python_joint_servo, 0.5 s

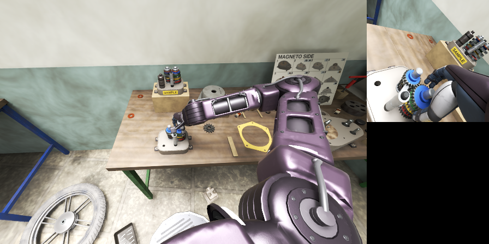R joints 92 65 -110 131 41 -65 82, 448 -198 101, 0 1 -100, 100 -2 0, 55, tips 12 4 105, 21 72 106, 5 71 106, -8 35 48, -18 34 44. Torso joints 662. Base. Head -29 49. Camera 119 -40 561, 58 -31 -75, -48 -88 0
arm.servo_j([1.611, 1.127, -1.926, 2.278, 0.709, -1.135, 1.425])
arm.gripper.move(0.055)
arm.move_thumb(0.012, 0.004, 0.105)
arm.move_index(0.021, 0.072, 0.106)
arm.move_middle(0.005, 0.071, 0.106)
arm.move_ring(-0.008, 0.035, 0.048)
arm.move_little(-0.018, 0.034, 0.044)
torso.move(0.662)
base.move(0.000, 0.000, 0.000)
head.move(-0.497, 0.849)

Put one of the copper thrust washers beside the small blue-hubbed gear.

arm.servo_j([1.668, 1.139, -1.894, 2.300, 0.794, -1.171, 1.386])
arm.gripper.move(0.056)
arm.move_thumb(0.012, 0.005, 0.105)
arm.move_index(0.020, 0.073, 0.106)
arm.move_middle(0.005, 0.074, 0.106)
arm.move_ring(-0.008, 0.034, 0.053)
arm.move_little(-0.018, 0.034, 0.049)
